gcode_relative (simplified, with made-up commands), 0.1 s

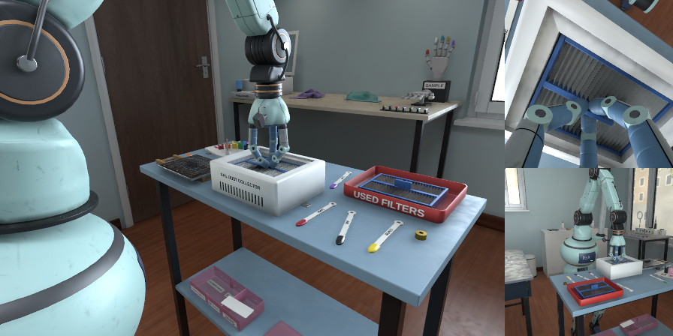R 407 13 80, -1 0 -100, 2 100 0, 2, tips 0 -9 146, 8 4 146, -8 4 146. Base. Camera -109 -447 311, 66 67 -33, 70 -71 -4

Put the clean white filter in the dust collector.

G91 G1 X0.0 Y0.2 Z-2.5 A0.0 B0.0 C0.0 S16.5
